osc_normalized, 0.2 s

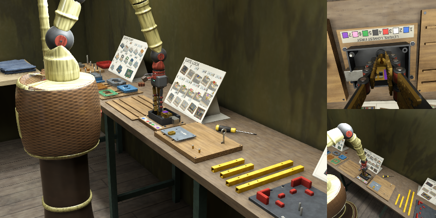R 510 28 84, -1 0 -100, -22 98 0, 17. Base. Camera -19 -1983 801, 25 91 -33, 96 -27 -1

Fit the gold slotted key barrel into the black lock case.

[0.001, 0.002, -0.060, -0.003, 0.001, 0.008, 0.86, 0.000, 0.000, 0.000]
